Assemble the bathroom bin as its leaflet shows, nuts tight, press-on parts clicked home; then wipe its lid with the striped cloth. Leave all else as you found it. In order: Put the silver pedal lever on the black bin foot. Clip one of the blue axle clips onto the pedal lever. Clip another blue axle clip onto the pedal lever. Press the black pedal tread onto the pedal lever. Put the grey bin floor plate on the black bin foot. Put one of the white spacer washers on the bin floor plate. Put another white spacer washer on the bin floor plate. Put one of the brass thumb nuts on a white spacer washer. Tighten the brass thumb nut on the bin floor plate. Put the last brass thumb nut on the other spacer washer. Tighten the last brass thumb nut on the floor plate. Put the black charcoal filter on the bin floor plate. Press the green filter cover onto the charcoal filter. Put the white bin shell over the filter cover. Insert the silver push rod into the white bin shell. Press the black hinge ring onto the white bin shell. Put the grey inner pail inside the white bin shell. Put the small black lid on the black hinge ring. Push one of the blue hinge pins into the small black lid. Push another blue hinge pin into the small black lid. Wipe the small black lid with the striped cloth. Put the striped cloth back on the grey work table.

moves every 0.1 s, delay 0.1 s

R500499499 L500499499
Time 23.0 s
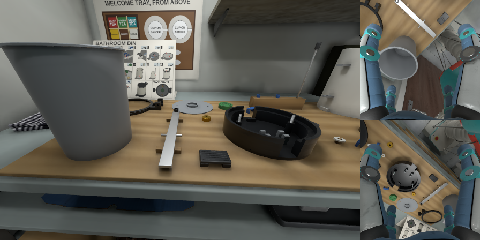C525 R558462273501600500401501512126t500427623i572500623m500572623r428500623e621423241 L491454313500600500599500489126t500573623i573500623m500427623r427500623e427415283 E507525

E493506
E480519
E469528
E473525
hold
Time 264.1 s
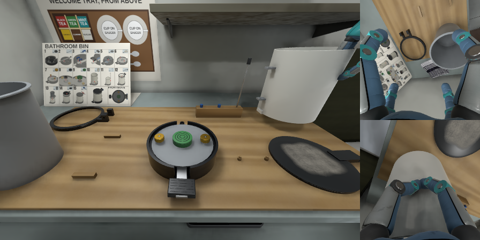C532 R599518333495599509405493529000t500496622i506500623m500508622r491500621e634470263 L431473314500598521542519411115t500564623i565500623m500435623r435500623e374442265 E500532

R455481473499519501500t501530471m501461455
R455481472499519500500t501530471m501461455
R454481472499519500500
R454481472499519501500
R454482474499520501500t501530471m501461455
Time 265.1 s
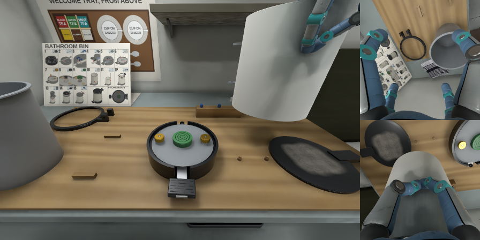C532 R547502309502600507448495585000t500496622i506500623m500508622r491500621e613463283 L431473314500598521542519411115t500564623i565500623m500435623r435500623e374442264 E500532

R447486489501519499500t501530472m502461455e454476523
R447486489501519499500t501530472m502461455e452480520
R448491490501519500500t501530472i461500454m502461455r536500462
R449497492501519500500t501530472m502461455
R451508495501519499500t501530472m502461455
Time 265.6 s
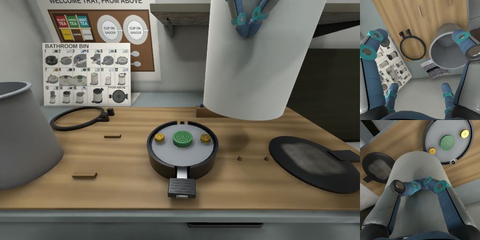C532 R518497304506600507481495598000t500496622i506500623m500508622r491500621e586454294 L431473314500598521542519411115t500564623i565500623m500435623r435500623e374442264 E500532

R452518498502518499500t501530472m502461455
R453525500502518499500t501530472m502461455
R454528501502518499500t501530471m502461454
R457528501502517499500t501530471m502461454
R460525500502516500500t502530471m502461454
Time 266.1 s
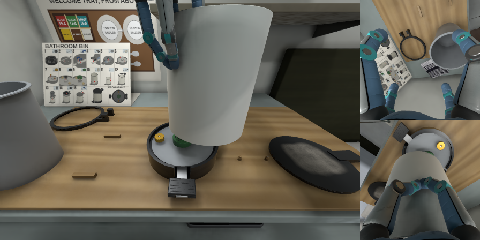C532 R493511304510599506514493599000t500496622i506500623m500508622r491500621e560460296 L431473314500598521542519411115t500564623i565500623m500435623r435500623e374442264 E500532

R470518500502512500500t502530471i460500453m502461454
R481511499501507499500t502530471m502461454
R492504500501503499500t502530471m502461454
R498500499501501500500t502530471m502461454
R500498499t502530472m502461454
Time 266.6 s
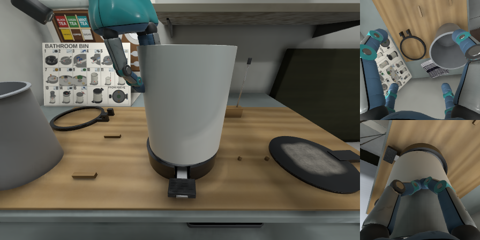C532 R484518305510599506527491596000t500496622i506500623m500508622r491500621e550463295 L431473314500598521542519411115t500564623i565500623m500435623r435500623e374442264 E500532

R500497499501500499500t502530472m502461454r536500463
R500497499t502530472m502461454
Rt502530472m502461454
R500498498501499499500t502530472m502461454
R500499498502499499500t502530472m502461454
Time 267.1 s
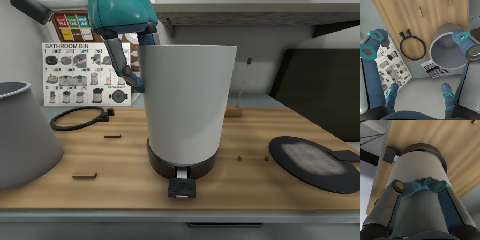C532 R484518305511599507527491596000t500496622i506500623m500508622r491500621e550463295 L431473314500598521542519411115t500564623i565500623m500435623r435500623e374442264 E500532

R499500498503498499500t502530472m502461454
R498500498504498499500t502530471m502461453
R499501498504498498500t502530471m502461453
R499502498t502530471m502461453
R499501499502499499500t502530471m502461453
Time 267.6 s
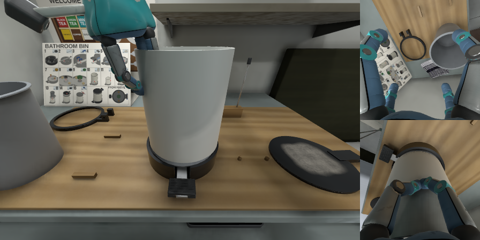C532 R483519304512599512523486596000t500496622i506500623m500508622r491500621e549463294 L431473314500598521542519411115t500564623i565500623m500435623r435500623e374442264 E500532

R500500499t502530471m502461453
R500499499t502530471m502461453
Rt502530471i460500452m502461453
R500498499t502530471m502461453
Rt502530472m502461453r536500464
Rt502530471m502461453
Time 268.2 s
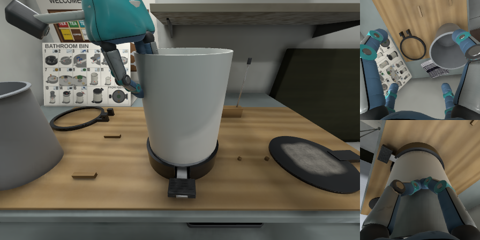C532 R483520304512598513523485596000t500496622i506500623m500508622r491500621e549463294 L431473314500598521542519411115t500564623i565500623m500435623r435500623e374442264 E500532

Rt502530471m503461453
Rt502530471m503461453
R500499499t502530471m503461453
Rt502530471m503461452
Rt502530471m503461452r535500464
Rt502530472i460500453m503461453
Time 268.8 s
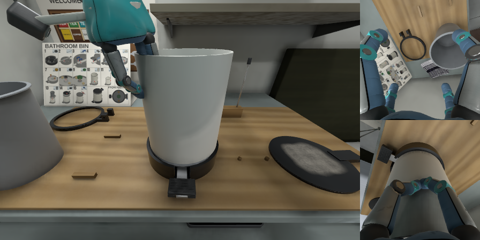C532 R483520304512598513523485596000t500496622i506500623m500508622r491500621e549463294 L431473314500598521542519411115t500564623i565500623m500435623r435500623e374442264 E500532

Rt502530471m503461452
Rt502530472m503461453
R500498498t502530472m503461453r535500465
Rt502530472m503461453
R499499497t502530472m503461453
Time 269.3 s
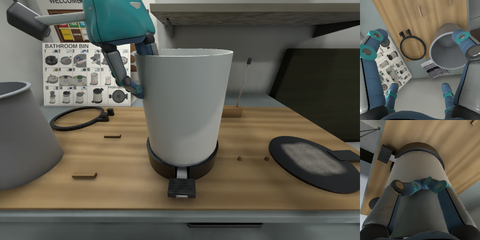C532 R483520304512598513523485596000t500496622i506500623m500508622r491500621e549463294 L431473314500598521542519411115t500564623i565500623m500435623r435500623e374442264 E500532

R499500497500499499500t502530472m503461453
R500501498t502530471i460500452m503461452
R500502499t502530471m503461452
R500504499t502530471i460500453m503460452
R501506499t502530471i461500454m503460452
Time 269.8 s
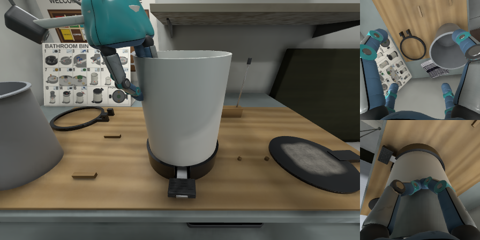C532 R483521304512598513522485596000t500496622i506500623m500508622r491500621e548464294 L431473314500598521542519411115t500564623i565500623m500435623r435500623e374442265 E500532

R501508499t502529472i461500455m503460452
Rt502529472i460500453m503460452
R502508498500500499500t500530472m500461456r537500460
R502508498
hold
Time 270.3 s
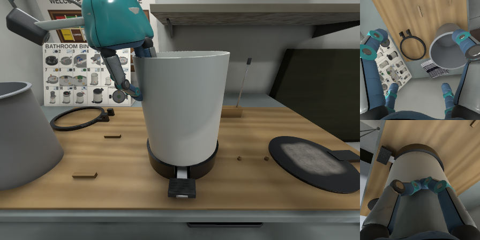C532 R483521304511598513522484596000t500496621i506500623m500508622r491500621e548464295 L431473314500598521542519411115t500564623i565500623m500435623r435500623e374442265 E500532

hold
R502507498
R502505498
R502501499
R501497499
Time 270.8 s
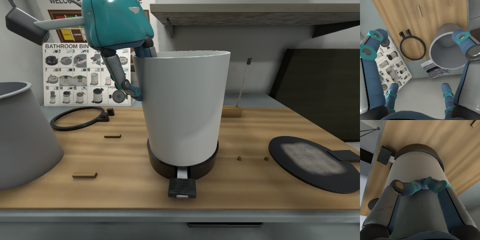C532 R483521304512598513522484596000t500496622i506500623m500508622r491500621e548464295 L431473314500598521542519411115t500564623i565500623m500435623r435500623e374442265 E500532

R501494500499500500500
R501492502498500501500
R502492503498500501500
R502494503498500500500
R501495502498500500500
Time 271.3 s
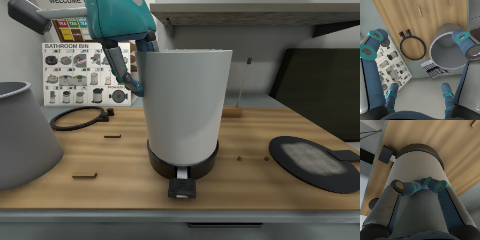C532 R483519305510599510522488597000t500496622i506500623m500508622r491500621e550464295 L431473314500598521542519411115t500564623i565500623m500435623r435500623e374442264 E500532

hold
R500497500
R500498499500500499500
R500498499
hold
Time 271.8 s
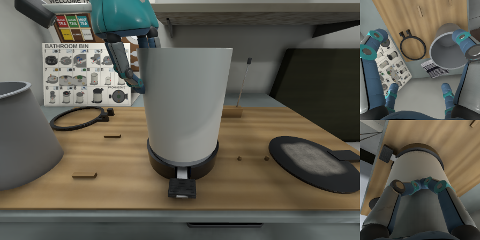C532 R484518306510599507522491597000t500496622i506500623m500508622r491500621e550464295 L431473314500598521542519411115t500564623i565500623m500435623r435500623e374442264 E500532

hold
hold
hold
R500498500500501500500
R500499501
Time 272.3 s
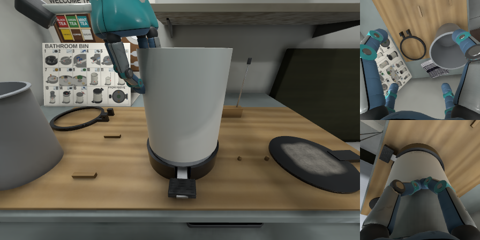C532 R484518306510599507522491597000t500496622i506500623m500508622r491500621e550464295 L431473314500598521542519411115t500564623i565500623m500435623r435500623e374442264 E500532

R500501500
R499502499501500499500
R499501499
R500501500502500499500
R501501499
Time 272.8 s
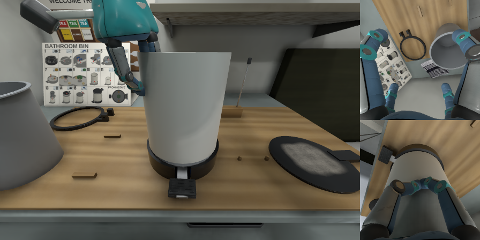C532 R483520306510599507523491597000t500496622i506500623m500508622r491500621e550465295 L431473314500598521542519411115t500564623i565500623m500435623r435500623e374442264 E500532

R500501497502500499500
R500501497503500499500e500496499
R500501496503500500500 Le500500500
R500501496503500500500
R500501496
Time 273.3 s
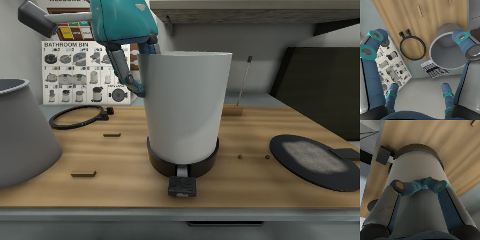C532 R483521306509599511523487596000t500496622i506500623m500508622r491500621e550463295 L431473314500598521542519411115t500564623i565500623m500435623r435500623e374442264 E500532

R500503496502500499500
R500501497502500499500
R500500497
R500499497501500499500
R500499498
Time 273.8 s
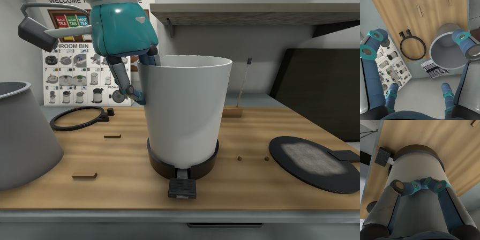C532 R483523304509599513523485596000t500496622i506500623m500508622r491500621e550464295 L431473314500598521542519411115t500564623i565500623m500435623r435500623e374442264 E500532

hold
hold
R500500499500500500500t500517488i474500480m500475482r523500483
Rt500499500i499500500m500499500r501500500
Rt500498500i502500500m500501500r499500500
R500500499t500498500i503500500m500502500r498500500
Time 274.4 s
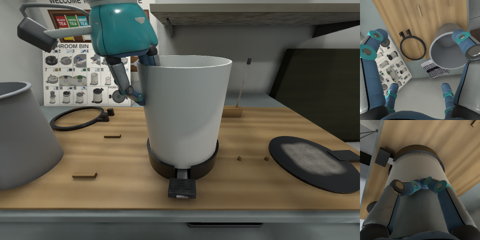C532 R483523304509599514523485596002t500494622i507500624m500509623r490500622e550464295 L431473314500598521542519411115t500564623i565500623m500435623r435500623e374442265 E500532

Rt500498499i503500499m500503499r497500499
Rt500491500i510500500m500508500r491500501
Rt500485500i515500499m500514500r485500501
Rt500487501i512500500m500513500
Rt500494501i506500501m500505501r495500501
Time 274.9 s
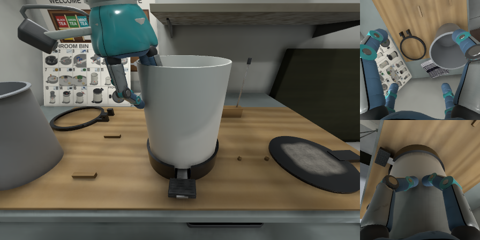C532 R483524304510599514523484596024t500482622i518500622m500519622r479500622e550464295 L431473314500598521542519411115t500564623i565500623m500435623r435500623e374442264 E500532

Ri502500501r501500501
hold
hold
hold
hold
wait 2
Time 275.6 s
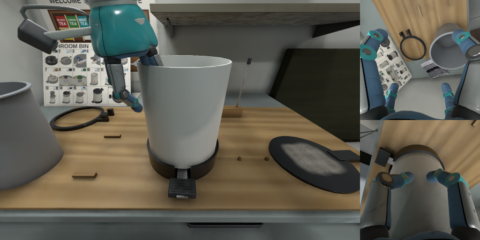C532 R483524304510599514523484596030t500478623i522500623m500522623r478500623e550464295 L431473314500598521542519411115t500564623i565500623m500435623r435500623e374442265 E500532

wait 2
R500496499
R500491499
R500482499
R500472499
R501465500t500496500i504500500m500504500r496500500
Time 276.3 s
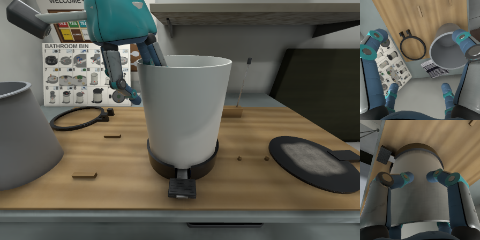C532 R483517304510599514523484596030t500478623i522500623m500522623r478500623e550460295 L431473314500598521542519411115t500564623i565500623m500435623r435500623e374442264 E500532

R504462500501501501500
R509460503504504502500i503500500
R516460508508507502500
R524467514510509503500
R533478520511510505500
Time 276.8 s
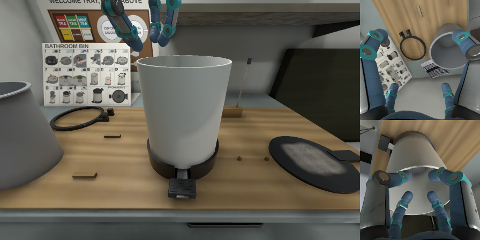C532 R490497309508597523533476591038t500474623i526500623m500526623r474500623e558449294 L431473314500598521542519411115t500564623i565500623m500435623r435500623e374442265 E500532

R539489526511511506500
R543498530511511506500
R543502530511510506500
R543503530511510506500
R543504531511509506500
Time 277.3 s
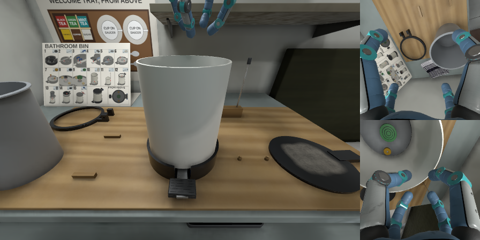C532 R512495325503591542553464577038t500474623i526500623m500526623r474500623e582451294 L431473314500598521542519411115t500564623i565500623m500435623r435500623e374442264 E500532

R544506531510509505500e541507491
R543508530508507505500e539507489
R542511530506505504500
R542514530505504503500
R543515530505504503500
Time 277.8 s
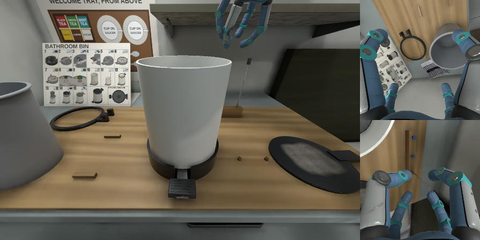C532 R536502342501585553565459564038t500474623i526500623m500526623r474500623e603456288 L431473314500598521542519411115t500564623i565500623m500435623r435500623e374442265 E500532

R541514529504504503500
R539513528504503503500
R532511523504502503500
R523507515503502502500
R513503508
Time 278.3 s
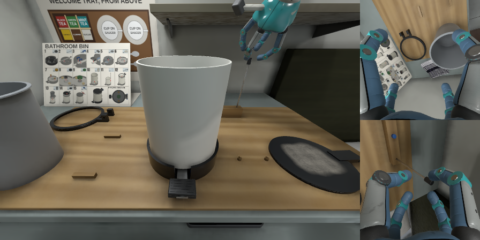C532 R554509356499581559570459558038t500474623i526500623m500526623r474500623e613463283 L431473314500598521542519411115t500564623i565500623m500435623r435500623e374442264 E500532

hold
hold
R500499499
Re499495500
hold
hold
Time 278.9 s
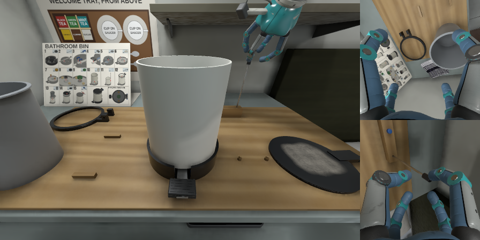C532 R555509357499581559570459558038t500474623i526500623m500526623r474500623e614462283 L431473314500598521542519411115t500564623i565500623m500435623r435500623e374442264 E500532

hold
R502500501
R503503505499500501500
R504508508498500501500
R504510510498500501500
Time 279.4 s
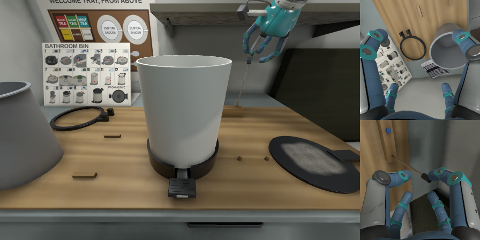C532 R556511359499582558571460558038t500474623i526500623m500526623r474500623e613463283 L431473314500598521542519411115t500564623i565500623m500435623r435500623e374442265 E500532

R503512509
R501512508
R500511508500500501500
R499510507
R500507505500500500500
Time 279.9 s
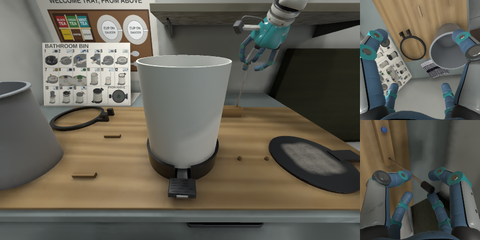C532 R557518364498582556571462559038t500474623i526500623m500526623r474500623e611467285 L431473314500598521542519411115t500564623i565500623m500435623r435500623e374442265 E500532

R500504503
hold
hold
Rt500504500i495500500m500495500r504500500
Rt500505500m500494500r505500500
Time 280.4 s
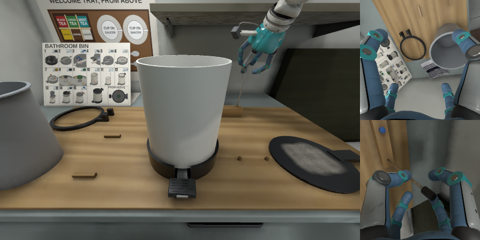C532 R557519365498583556571462559036t500475623i525500623m500525624r475500623e610468286 L431473314500598521542519411115t500564623i565500623m500435623r435500623e374442265 E500532

Rt500505500i494500500m500494500r505500500
Rt500505500i494500500m500494500r505500500
Rt500505500i494500500m500494500r505500500
Rt500505500i494500500m500494500r505500500
Rt500505500i494500500m500494500r505500500
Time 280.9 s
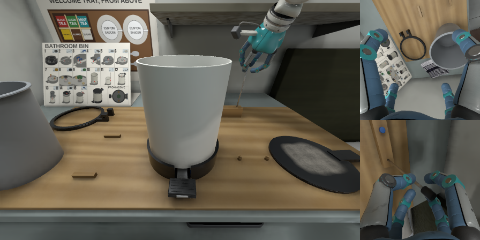C532 R557519365498582557571462559019t500484623i516500624m500516624r482500623e610468286 L431473314500598521542519411115t500564623i565500623m500435623r435500623e374442265 E500532

Rt500505500i494500500m500494500r506500500
Rt500505500i494500499m500493499r506500500
Rt500505500i494500499m500493499r506500500
Rt500505500i494500500m500494500r506500500
Rt500502500i495500500m500498500r506500500
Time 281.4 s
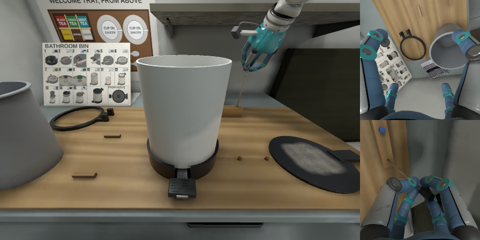C532 R557519365498582557571462559005t500490624i509500624m500509624r489500624e610468286 L431473314500598521542519411115t500564623i565500623m500435623r435500623e374442264 E500532

Rt500504497i494500496m500493496r507500496
Rt500513492i482500487m500480486r518500487
Rt500516489i477500483m500476482r523500483
Ri480500486m500479485r522500485
hold
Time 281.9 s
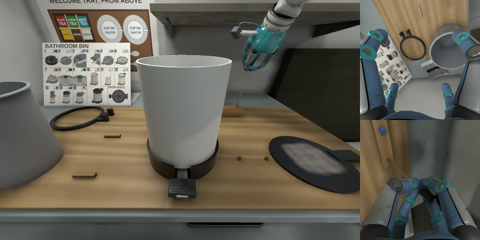C532 R557519365498583556571462559000t500492622i506500622m500505622r492500623e610468286 L431473314500598521542519411115t500564623i565500623m500435623r435500623e374442264 E500532

Rt500516490r522500485
Ri480500486m500480486r523500484
Ri480500485m500479485
Rt500517490i479500485r524500483
Rt500517489i478499484m500478484r525499482
R500497499501500500500t500518488i478499483
R500496499502500500500i477499483m500477483r526499481
R500493499503500500500
R500491499503500500500t500519488i477499482m500476482r527499480
R500489499504500500500t500519487i476499481r527499479
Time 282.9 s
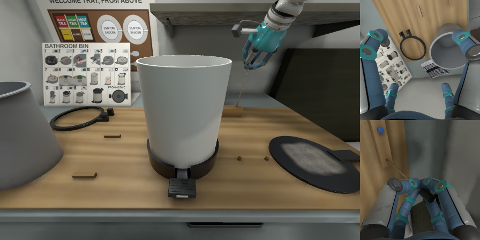C532 R557517365498581559571460558000t500492622i505500622m500505622r492500623e611468285 L431473314500598521542519411115t500564623i565500623m500435623r435500623e374442265 E500532

R500489499505500500500i476499481m499475481r528499479
R501489498505500501500t500520486i474500479r528499478
R501490499505500500500i474500478m499475480r529499478
R500490499505500500500i473500477m499474479r529499477
R500489499505500500500r529499477
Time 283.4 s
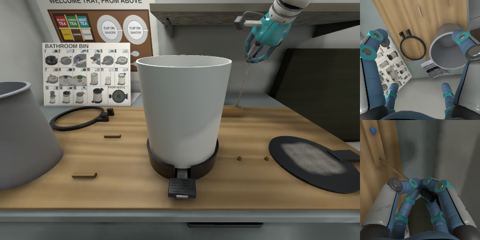C532 R557512365498576565571456554000t500492622i505500622m500505622r492500622e613466284 L431473314500598521542519411115t500564623i565500623m500435623r435500623e374442265 E500532

R500490499504500500500r529499477
R500491499504500500500r529498477
R500493499m500474480r529498478
R500495499502500500500t500520486m500473477r528498478
Ri474500478r526498479
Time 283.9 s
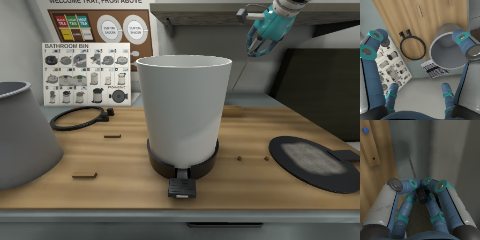C532 R557508365498572569571453552000t500492622i505500622m500504622r493500622e614466283 L431473314500598521542519411115t500564623i565500623m500435623r435500623e374442264 E500532

Rr526498480
Rr526498480
Rr526498480
R499498498r526498480
R495495496499500500500r526498480
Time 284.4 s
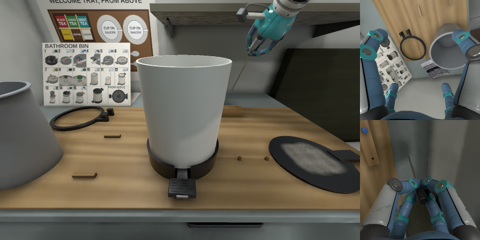C532 R557508365498572569571453552000t500492622i505500622m500504622r493500622e614466283 L431473314500598521542519411115t500564623i565500623m500435623r435500623e374442264 E500532

R489490492497500500500r526498480
R478483486494500500500r526498480e486486508
R468476481491500501500r526498480
R463472480489500501500m501473477r526498481
R461470481489500500500m501474477r526498480
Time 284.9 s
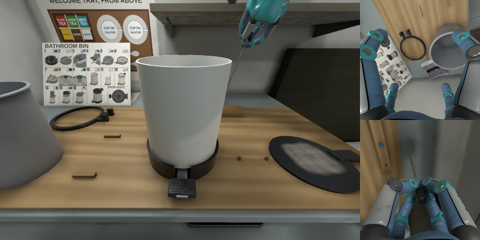C532 R544499357497580560572460557000t500492622i505500621m500504621r493500622e606459287 L431473314500598521542519411115t500564623i565500623m500435623r435500623e374442265 E500532

R460468485490500500500m501474477r526498480
R460466490491500500500i474500478m501474477r526498480
R460465493491500500500m500474478r526498480
R460465494491499500500i474500479m500475479r526498481e455477507
R460465494490499500500r525498481
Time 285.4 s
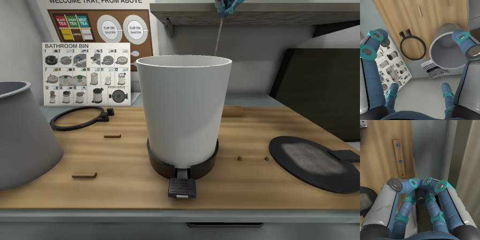C532 R522482352497590544572471563000t500492622i505500621m500504621r493500622e585448293 L431473314500598521542519411115t500564623i565500623m500435623r435500623e374442264 E500532

R461466493488500500500i474500478r525497481
R462468490486500501500m500474479r525497481
R465471490486500501500r525497481
R475479492489500500500i475500479r525497481
R485487494493500500500i474500478r525497481
